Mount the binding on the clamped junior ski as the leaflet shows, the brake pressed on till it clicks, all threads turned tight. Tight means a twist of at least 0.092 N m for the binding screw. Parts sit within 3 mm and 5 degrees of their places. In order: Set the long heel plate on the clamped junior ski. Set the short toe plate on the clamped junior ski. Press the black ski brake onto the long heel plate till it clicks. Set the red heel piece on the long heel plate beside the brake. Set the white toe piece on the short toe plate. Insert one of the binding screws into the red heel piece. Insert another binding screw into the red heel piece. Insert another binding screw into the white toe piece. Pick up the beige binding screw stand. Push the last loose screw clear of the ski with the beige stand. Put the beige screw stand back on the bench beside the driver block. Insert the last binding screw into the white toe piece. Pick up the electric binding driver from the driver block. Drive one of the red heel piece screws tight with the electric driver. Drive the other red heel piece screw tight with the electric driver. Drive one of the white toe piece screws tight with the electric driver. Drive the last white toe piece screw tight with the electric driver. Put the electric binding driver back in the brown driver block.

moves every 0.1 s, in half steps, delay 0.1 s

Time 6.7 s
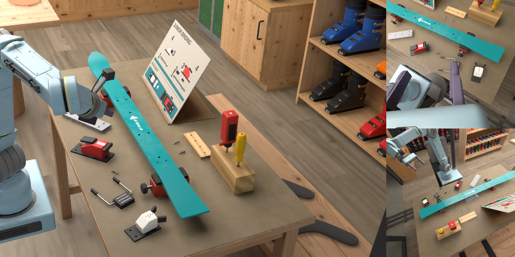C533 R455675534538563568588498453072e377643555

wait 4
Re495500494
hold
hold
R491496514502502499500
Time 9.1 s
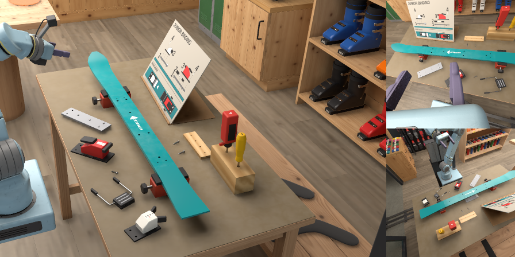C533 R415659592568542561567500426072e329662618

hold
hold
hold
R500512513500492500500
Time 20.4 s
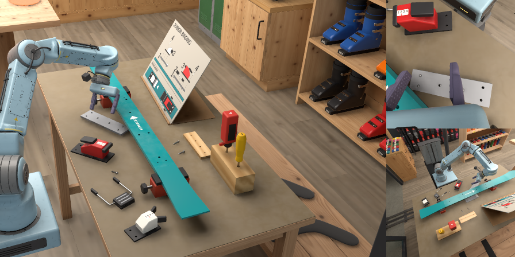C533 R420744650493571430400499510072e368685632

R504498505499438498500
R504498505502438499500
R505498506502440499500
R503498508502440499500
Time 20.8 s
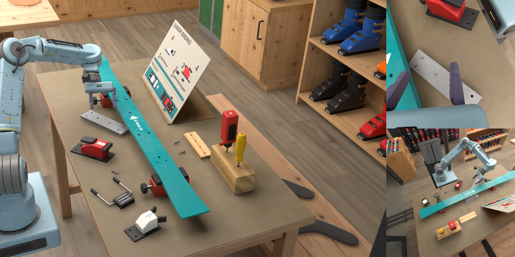C533 R421744651521571433405500470072e357682629

R502498509500438500500
R502496509500440500500
R502498509502444499500e473462458
R502498509502448499500e482464459
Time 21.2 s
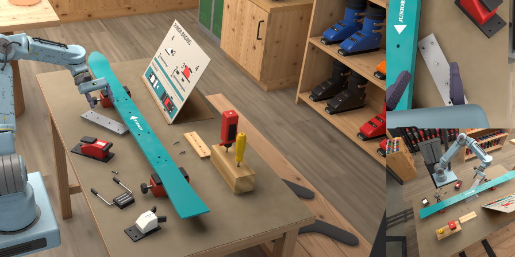C533 R422744653548571448427500432072e349675621

R500498507500460500500
R499500506500474500500
hold
R500500500502496499500
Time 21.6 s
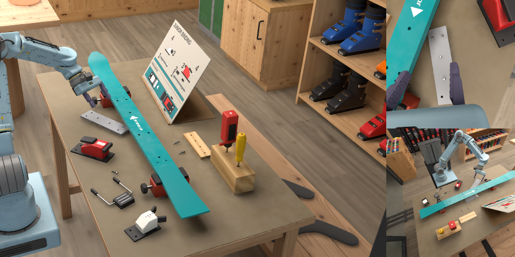C533 R422743654558571460443500418072e347671616

hold
hold
R502512499
R502528499
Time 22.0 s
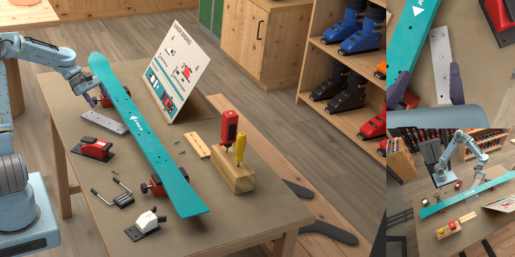C533 R422744654558571461444500417072e347671616

R503546500
R504558499498500501500e484538532
R509558496
R514550492
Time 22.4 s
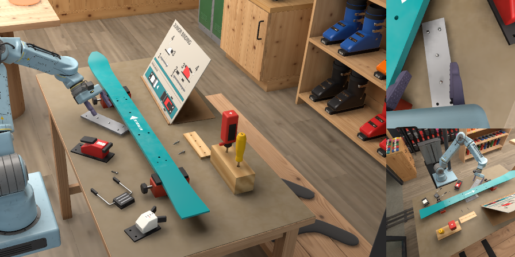C533 R423757653558571460444499417072e345678622

R517538490
R514530492
R509518496
R509510498
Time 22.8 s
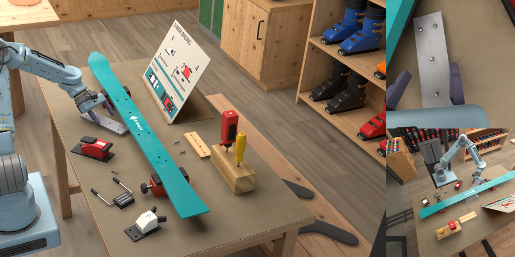C533 R426762651558571460444499417072e346681625

R506504501
R503504500
hold
hold
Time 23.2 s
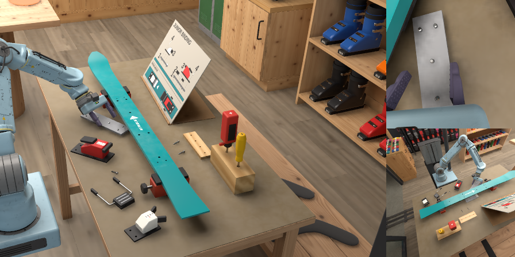C533 R427763651558571460444499417072e347682626

R500500500500500500460
R501500502500500500460
R501500502500500500460
R500500500500500500460
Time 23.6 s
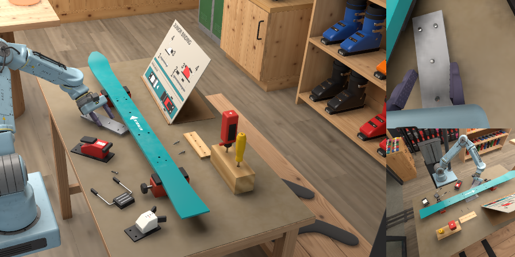C533 R427763652558571460444499417056e347682626

R499500498500500500490
R500500500500500500490
R500500500500500500490
hold
hold
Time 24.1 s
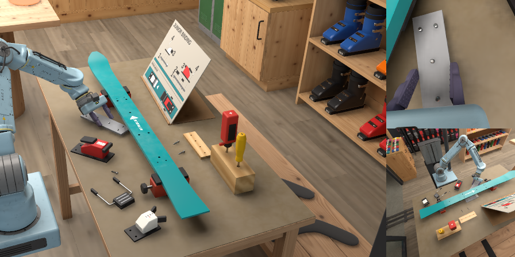C533 R427763652558571460444499417055e347682626

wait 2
R485490494
R470480487
R458470481
R454464479
